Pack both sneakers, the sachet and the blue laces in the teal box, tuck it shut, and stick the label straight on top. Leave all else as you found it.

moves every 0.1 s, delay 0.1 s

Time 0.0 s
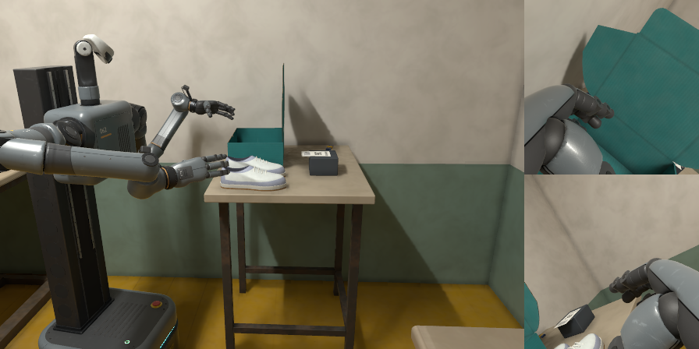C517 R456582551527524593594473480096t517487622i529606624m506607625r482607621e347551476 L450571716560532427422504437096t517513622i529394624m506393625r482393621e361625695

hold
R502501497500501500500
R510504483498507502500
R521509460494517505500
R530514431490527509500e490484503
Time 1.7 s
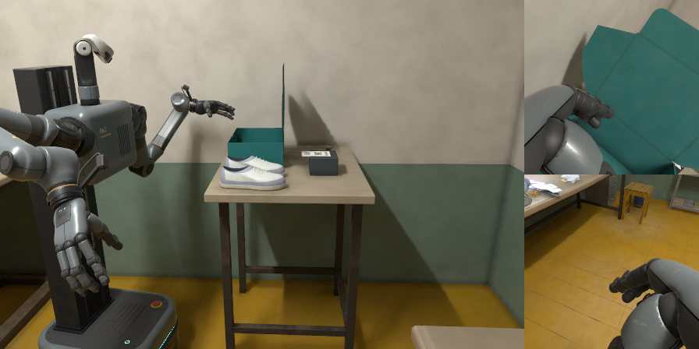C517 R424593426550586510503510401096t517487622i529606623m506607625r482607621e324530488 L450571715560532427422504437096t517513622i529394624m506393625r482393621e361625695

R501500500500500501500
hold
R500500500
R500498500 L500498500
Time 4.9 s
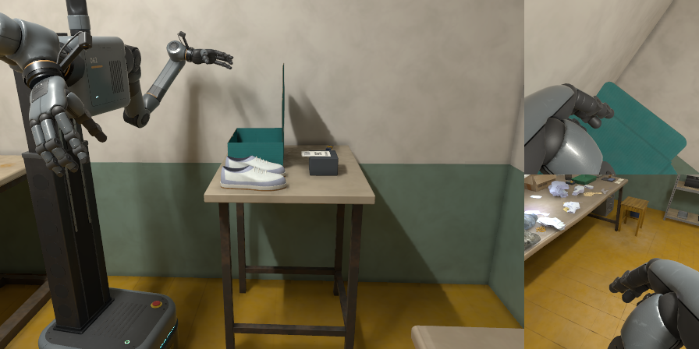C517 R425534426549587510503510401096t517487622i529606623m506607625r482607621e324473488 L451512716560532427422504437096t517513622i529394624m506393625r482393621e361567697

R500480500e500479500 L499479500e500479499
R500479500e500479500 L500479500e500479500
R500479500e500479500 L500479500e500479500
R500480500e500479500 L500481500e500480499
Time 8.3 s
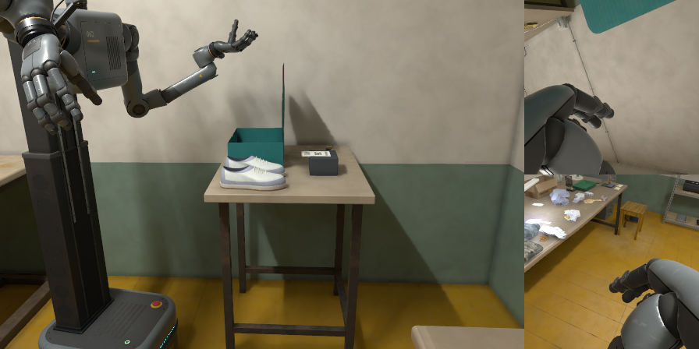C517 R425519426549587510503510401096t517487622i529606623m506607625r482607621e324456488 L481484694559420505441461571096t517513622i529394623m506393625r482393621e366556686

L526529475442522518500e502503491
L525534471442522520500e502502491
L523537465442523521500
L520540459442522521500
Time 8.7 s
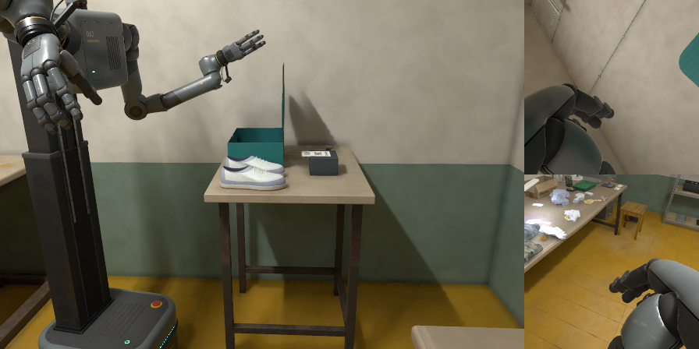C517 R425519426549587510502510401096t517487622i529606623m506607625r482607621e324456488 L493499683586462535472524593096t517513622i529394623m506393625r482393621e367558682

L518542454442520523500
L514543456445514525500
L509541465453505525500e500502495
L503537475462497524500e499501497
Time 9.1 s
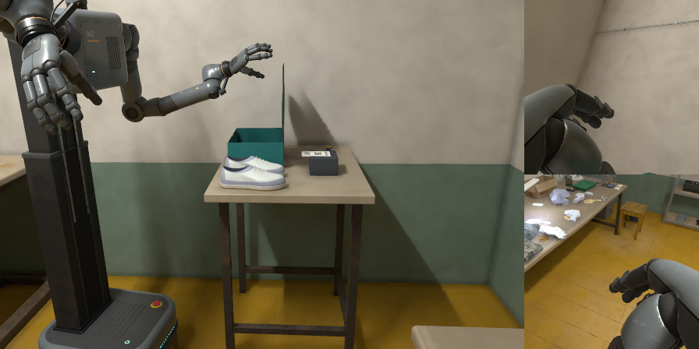C517 R425519426549587510502510401096t517487622i529606623m506607625r482607621e324456488 L500519664596522519471580553096t517513622i529394623m506393625r482393621e367559677

L498534483467492522500e499500499
L493533485470490520500e498500498
L489531485472488519500e498501498
L486529486474487517500e499501498
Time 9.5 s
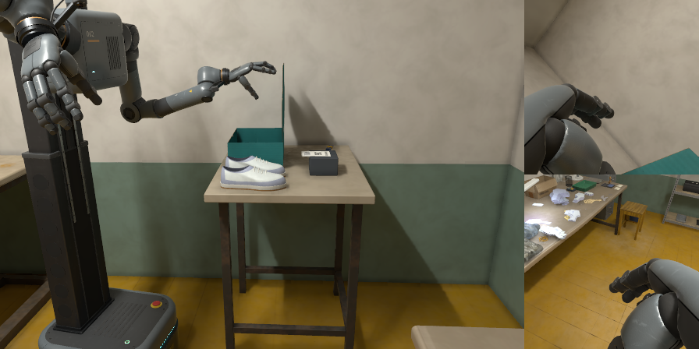C517 R425519426549587510503510401096t517487622i529606623m506607625r482607621e324456488 L498537655578562509438578502096t517513622i529394623m506393625r482393621e366560675

L483527487475485515500e499501498
L481525488477485514500e499501497
L479522489479485513500e499500497
L478520491482485511500e500500497
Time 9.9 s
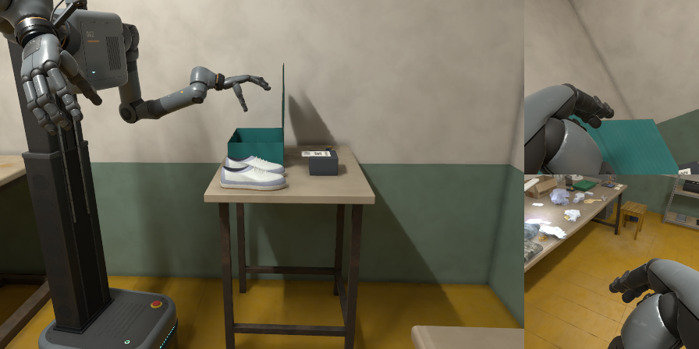C517 R425519426549587510503510401096t517487622i529606623m506607625r482607621e324456488 L490547650564577501428561467096t517513622i529394623m506393625r482393621e366560674

L478518492484484510500e500501497
L479515493486485509500e501501497
L480512493488486508500e501500497
L481511495490487507500e500500498
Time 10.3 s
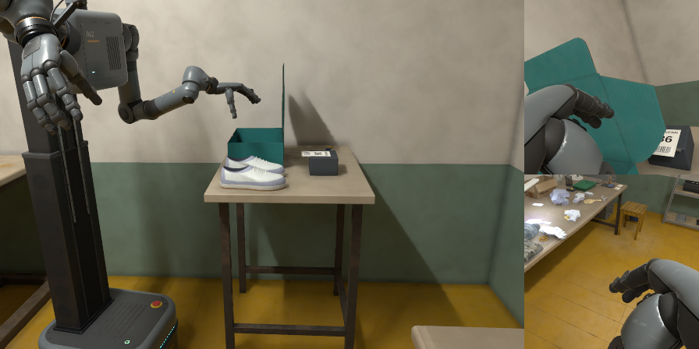C517 R425519426549587510503510401096t517487622i529606623m506607625r482607621e324456488 L480555647553585495431539439096t517513622i529394623m506393625r482393621e365560673

L482510496491489506500e500500498
L484508497493490505500e500501498
L486506497495491504500e500501498
L489504497496493503500e500500499
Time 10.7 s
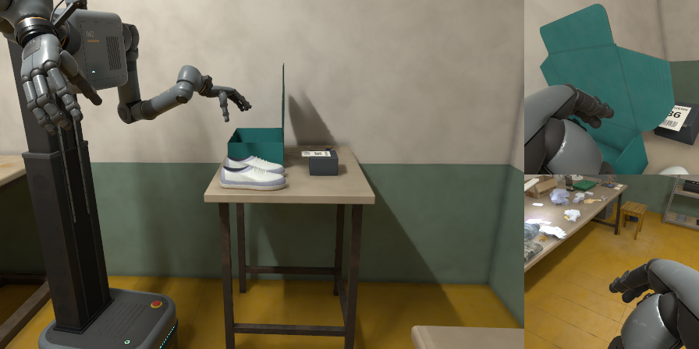C517 R425519426549587510503510401096t517487622i529606623m506607625r482607621e324456488 L473559645547588493440526424096t517513622i529394623m506393625r482393621e365560672

L492503498497495502500e500500499
L495502499498497502500e500501499
L497501500
hold
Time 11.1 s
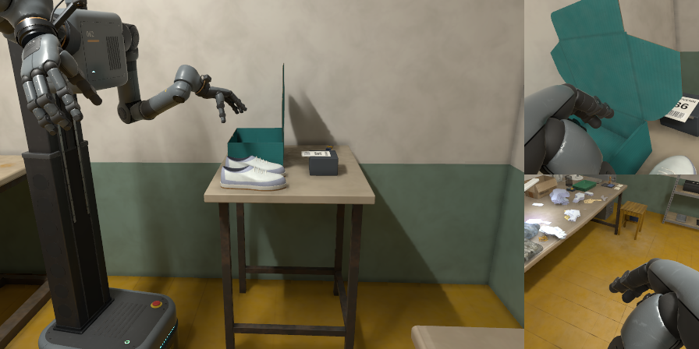C517 R425519426549587510503510401096t517487622i529606623m506607625r482607621e324456488 L469560645545589492445521419096t517513622i529394623m506393625r482393621e365561671

hold
hold
L502504497499500500500t500498500i500501500m500501500r500502500
L503507494498499501500t500491503i500505502m500503501r500505500
L503509492498499501500t500496501i500504501m500504500e505501498
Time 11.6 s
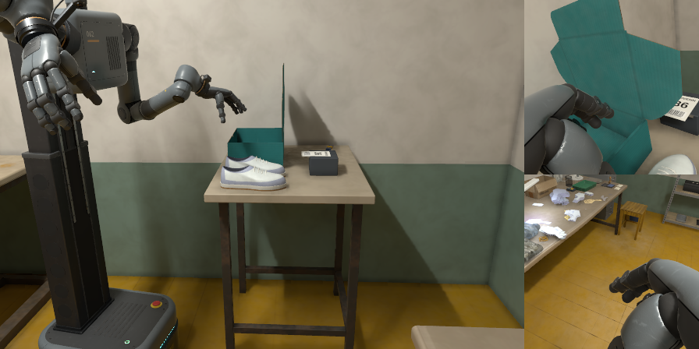C517 R425519426549587510503510401096t517487622i529606623m506607625r482607621e324456488 L469561644545589492445520419096t517512622i529394624m506393625r482393621e365561671

L503510490498498500500t500497501i500504501m500502500r500502500e508500502
L505516484497495500500m500504499r500502500e516500502
L508522477496491501500t500495501i500502501m500499500r500503500e523501494
L511529470496488503500t500499500i500501500m500501500r500502500e530501485
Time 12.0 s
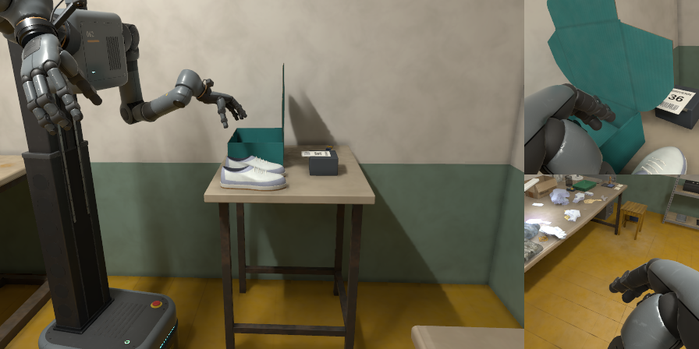C517 R425519426549587510503510401096t517487622i529606623m506607625r482607621e324456488 L471566639545589490448517416093t517507623i528400625m506397625r482398621e368561671

L513534465496486504500t500497500m500501500r500502500e530501473
L514536465495484504500t500493501i500504500m500504500e525500462
L513536466495484504500t499500500i500499499m500504500r500502500e521498458
L512534470495485504500t500497500i500496499m500501500e520495460
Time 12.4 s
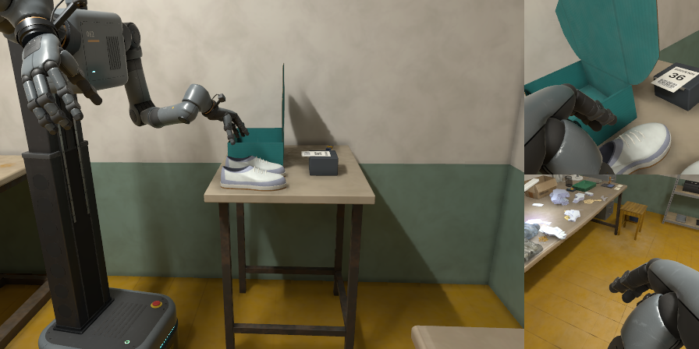C517 R425519426549587510502510401096t517487622i529606623m506607625r482607621e324456488 L476580626542591494467509406085t517503624i528405627m506399625r483401621e380561659

L511531476495486504500t500504499i501493498m500501500e523493470
L509524483496489503500t500501500e522493484
R500499501 L506517489497493502500t500495501i500499500m500503500e518494494
L503508495t500501500i500499499m500501500e510497498
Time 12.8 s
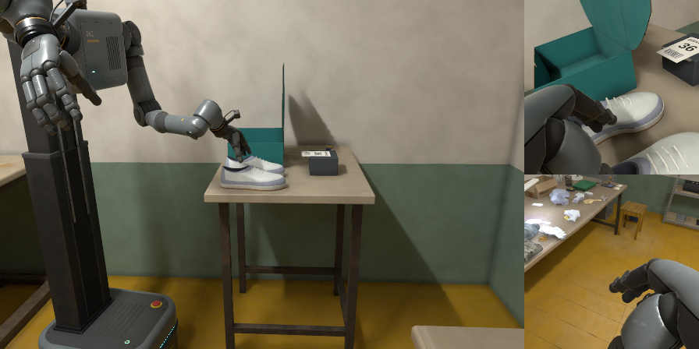C517 R425519426549587510502510401096t517487622i529606623m506607625r482607621e324456488 L481594614538592496488501401085t517503624i528403626m506401625r483402621e391558646

L501502499500499500500t500498500i500496499e504499500
Lt500495500i500499500m500502500
Lt500503499i500500499m500499500
L500501500i500500499m500499500
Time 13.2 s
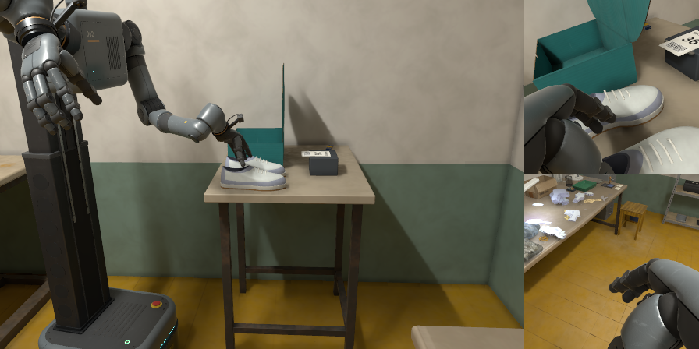C517 R425519426549587510503510401096t517487622i529606623m506607625r482607621e324456488 L481596613538593497490501401082t517500624i528401626m506403625r483402621e392558646

L504508501i500500499m500499500
L507516501499501501500t500501500m500501500r500501500
L510523500t500497500m500501500
L512527499t500492501i500503501m500502500r500504500
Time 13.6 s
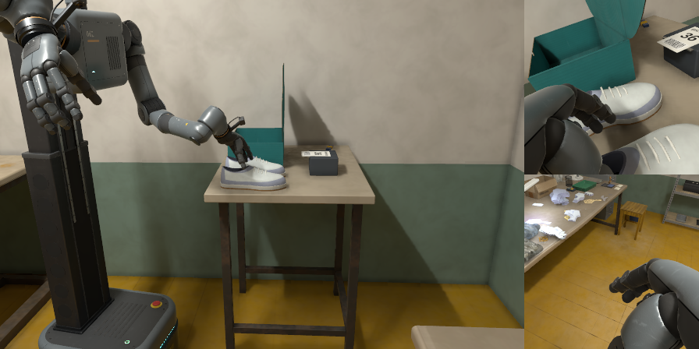C517 R425519426549587510503510401096t517487622i529606623m506607625r482607621e324456488 L483599613537593496489500401086t517504623i528402625m506402625r483402621e393557645

L512528499t500498500i500504500m500503500
L510525499t500494501r500504500
L508521499t500501499i500499499r500502500e512496500
L506516500t500501500i500499500e513496504
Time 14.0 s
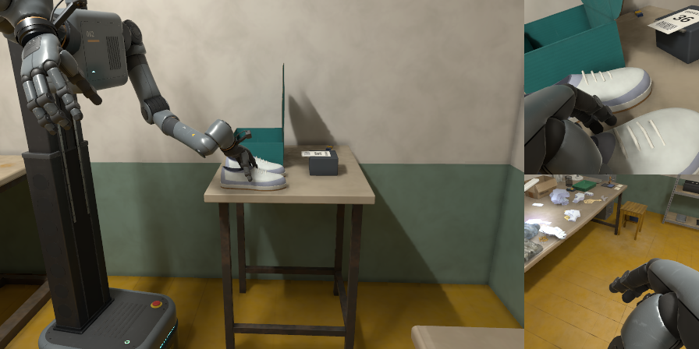C517 R425519426549587510503510401096t517487622i529606623m506607625r482607621e324456488 L488611613537593496489500401077t517499624i528406625m506405625r483406621e397556643

L504508501t500493500i500504500m500503500e508497503
L501502501t500501500i500502500m500501500
Lt500496500i500502500m500501500
Lt500501500i500501500m500503500r500503500
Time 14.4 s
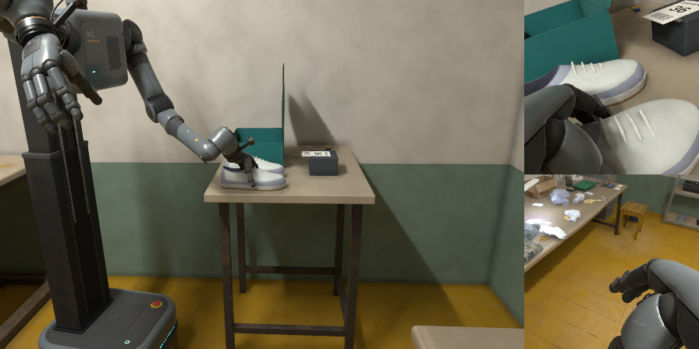C517 R425519426549587510503510401096t517487622i529606623m506607625r482607621e324456488 L489615613537593495489499401072t517496624i528408625m506407625r483407621e400554644

Lt500494500i499507500m500508500r501509500
Lt500491500i499511500m500512500r501512500
Li500499500m500512500r501512500
Lt500502500i500499500m500504500r500503500
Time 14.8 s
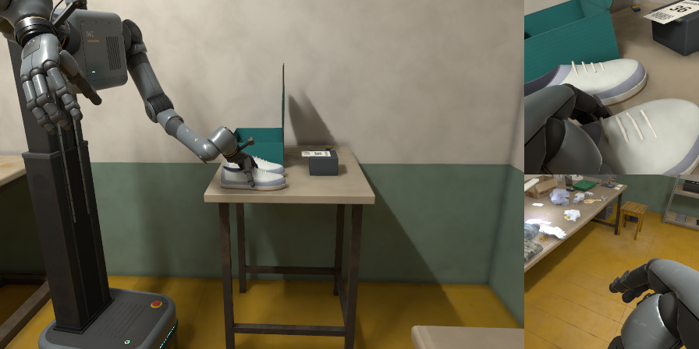C517 R425519426549587510503510401096t517487622i529606623m506607625r482607621e324456488 L489615613537593495489500401065t517494624i527411625m506414625r484415621e400554644

Lt501491500i500506500m500500499
Lt501479498i499513500m500503499
Lt502470496i499516499m500506499
Li499516499m500507499
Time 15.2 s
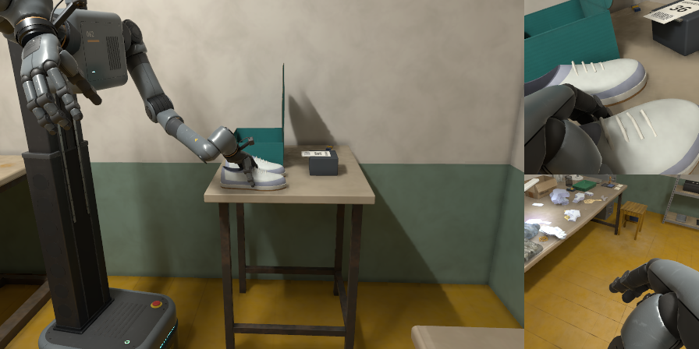C517 R425519426549587510503510401096t517487622i529606623m506607625r482607621e324456488 L489615613537593495489499401061t516491624i527412625m506416624r484418621e400554644

Lt503472495i498520498m500511498r500503500
Lt503472495i498521498m500513498r500505500
hold
hold
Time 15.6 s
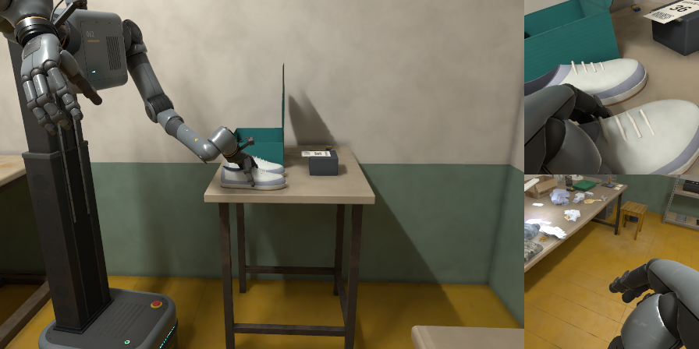C517 R425519426549587510503510401096t517487622i529606623m506607625r482607621e324456488 L489615613537593495489499401055t516488624i527415625m506418624r485421621e400554644

L500489500t504473495r500504499
L500478502500502500500
L500470507499507501500
L500466514499512502500t503470494i499519498m500512498r500503500e493506529
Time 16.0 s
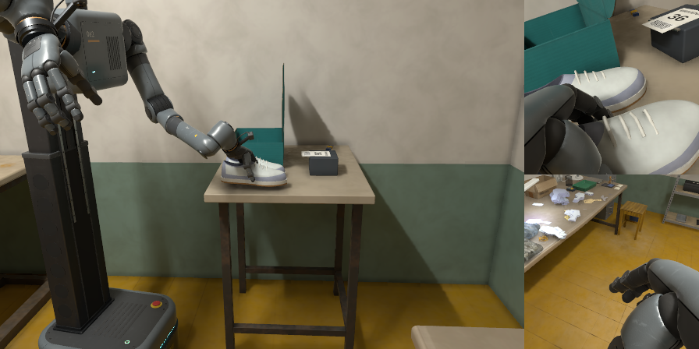C517 R425519426549587510503511401096t517487622i529606623m506607625r482607621e324456488 L489608614536593493484499401053t516487624i527417625m506420624r485423620e399556647

L501462524499516503500e497503544
L500462530498518504500e494502545
L500462535497518505500
L500462538497518505500
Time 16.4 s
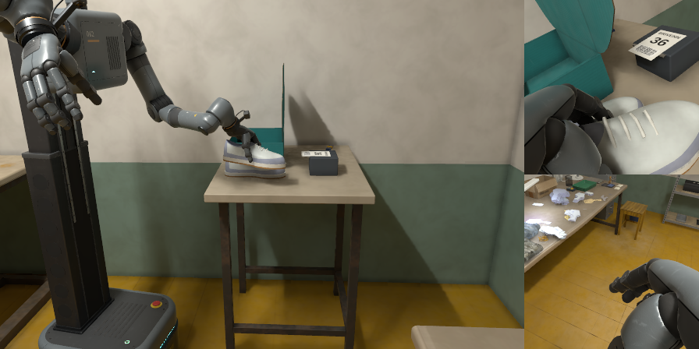C517 R425519426549587510503510401096t517487622i529606623m506607625r482607621e324456488 L489592625527595482460494408052t516487624i527418625m506421624r485423621e396557665

L501463541497518504500
L501466543497518504500
L500468546496518504500
L500471546496518503500e491488538
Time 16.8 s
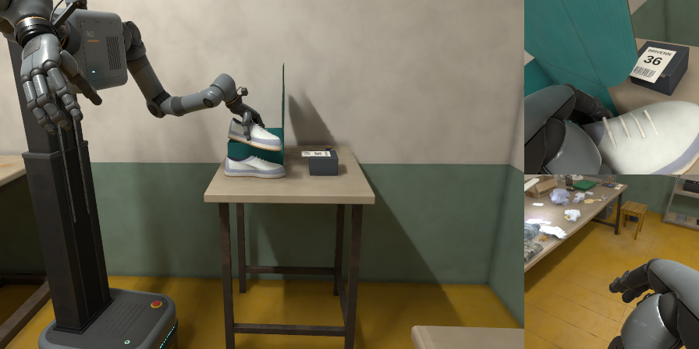C517 R425519426549587510503511401096t517487622i529606623m506607625r482607621e324456488 L490579641516595473440488421052t516487624i527418625m506421624r485424621e393555678

L501475547497518502500e490486537
L502478547497519501500e489485534
L502483548497518500500
L502487548497518499500
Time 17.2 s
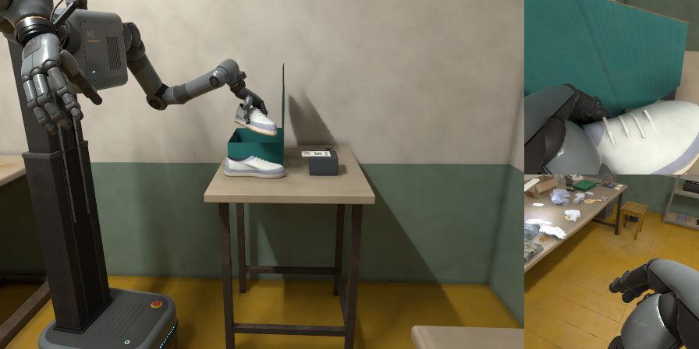C517 R425519426549587510503510401096t517487622i529606623m506607625r482607621e324456488 L490568660505594466421483441052t516487624i527418625m506421624r485424621e389550693

L504491548497518499500
L506495549497518498500
L508501548498518496500
L510506546499518494500
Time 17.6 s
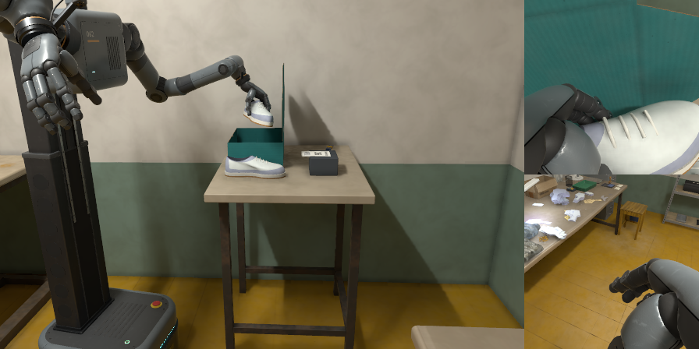C517 R425519426549587510503510401096t517487622i529606623m506607625r482607621e324456488 L492565681497592461408482465052t516487624i527418625m506421624r485424621e385543704

L514511544500518493500
L517515541500517492500
L518521536501516492500t505470494i499517498m500510498
L517525530501514492500
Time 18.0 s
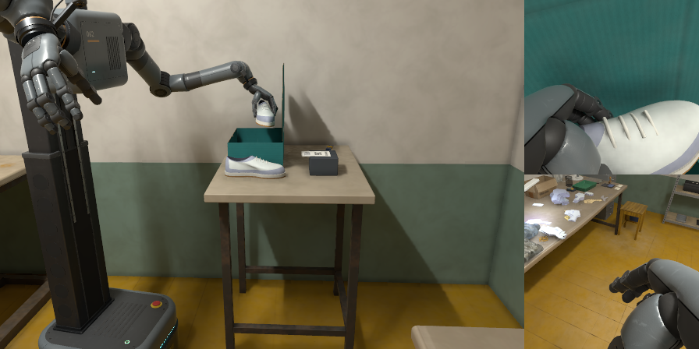C517 R425519426549587510503510401096t517487622i529606623m506607625r482607621e324456488 L499571699496592461401492491052t516487624i527418625m506421624r485424621e388538708

L512524520501511494500
L507519511501508496500
L503510504501504498500
L500503500
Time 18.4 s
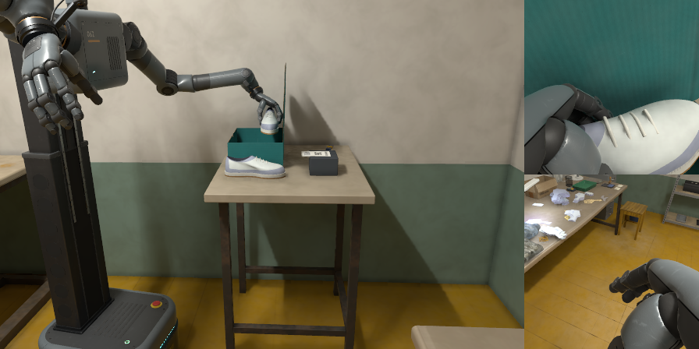C517 R425519426549587510503510401096t517487622i529606623m506607625r482607621e324456488 L505581707497593463400500506052t517488624i527417625m506421624r485424621e395536707

L499500499
hold
L500501500t502469494i499517498
L500510500500501500500
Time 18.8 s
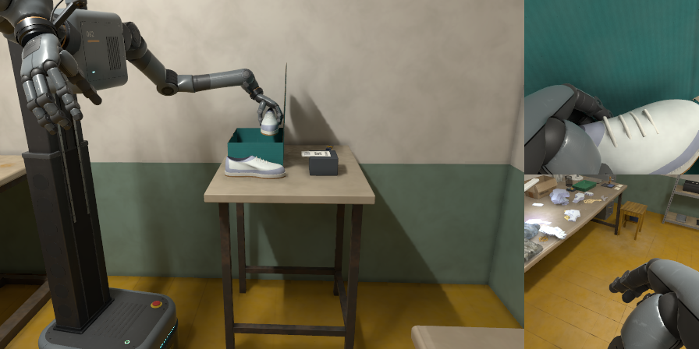C517 R425519426549587510503510401096t517487622i529606623m506607625r482607621e324456488 L504581707497593463400500506052t517488624i527417625m506421624r485424621e395536707

L499521500
L499534500
L500542500
L500547500
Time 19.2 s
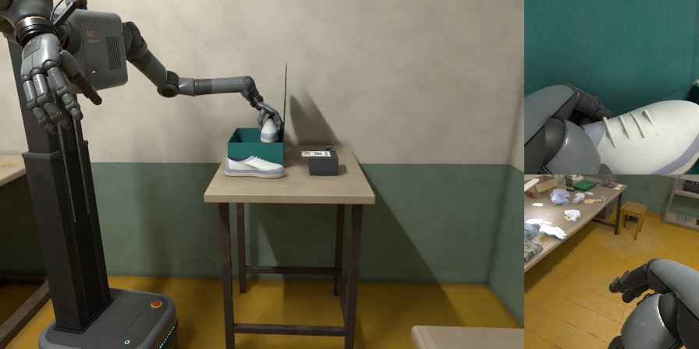C517 R425519426549587510503510401096t517487622i529606623m506607625r482607621e324456488 L504595707497593463400500507052t516487624i527417625m506421625r485424621e398539703

L500545500
L499537499
L499528499
L500519500
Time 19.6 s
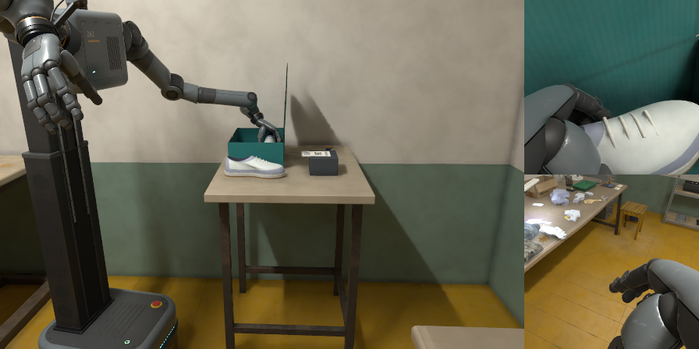C517 R425519426549587510503510401096t517487622i529606623m506607625r482607621e324456488 L504610707497593462400500507052t516487624i527417625m506421625r485424621e402540698

L500513500
L500507500
hold
hold
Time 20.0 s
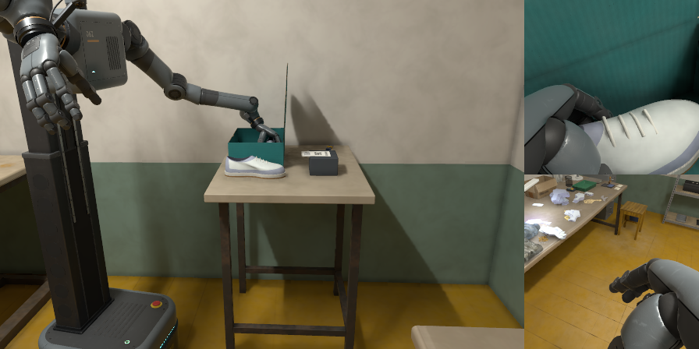C517 R424519426549587510503510401096t517487622i529606623m506607625r482607621e324456488 L504614707497593463400500507052t517487624i527417625m506421625r485424621e406540696

hold
L500500501
hold
hold
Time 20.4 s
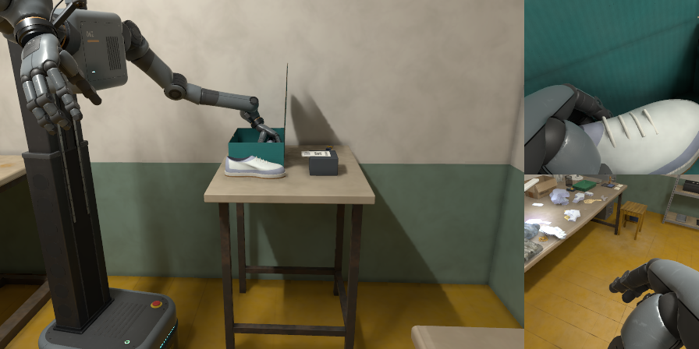C517 R425519426549587510503510401096t517487622i529606623m506607625r482607621e324456488 L505614707497593463400499507052t517487624i527417625m506421625r485424621e406540696

hold
L500499500
hold
hold
hold
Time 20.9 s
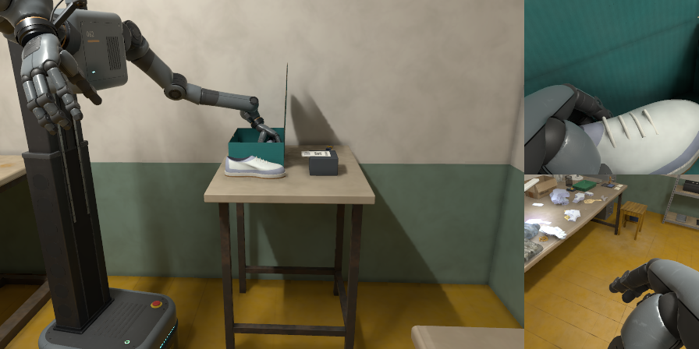C517 R425519426549587510503510401096t517487622i529606623m506607625r482607621e324456488 L505614707497593463400499507052t517487624i527417625m506421625r485424621e406540696

L500500500t502478497i500512499m500507499r499502500
Lt501494500i500503500m500502500r500501500
Lt500501500i500499500m500499500r500499500
Lt500501500i500499500m500499500r500498500
Lt500501500i500499500m500498500r500497500
Lt500501500i500498500m500498500r500497500
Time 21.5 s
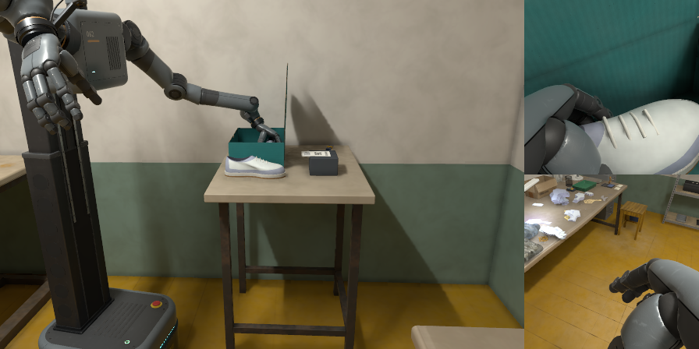C517 R425519426549587510503510401096t517487622i529606623m506607625r482607621e324456488 L505614707497593463400500507058t517491624i527415625m506418625r485422621e406540696

L499498500t500502500i500497500m500497500r500497500
L499489500m500497500
L498478500t500502500i500498500m500497500r500495500
L498462500t500501500
